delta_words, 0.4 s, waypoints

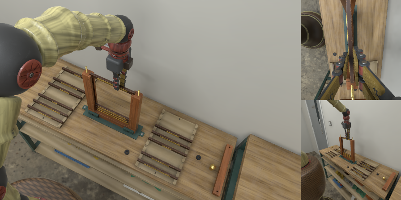R -35 778 579, -1 100 0, 42 0 91, 10. Base. Camera 1103, 10 83 55, 99 -12 0

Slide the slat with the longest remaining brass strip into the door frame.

R left 1 down 143 away 2 tipright 1 close 10 B500500500
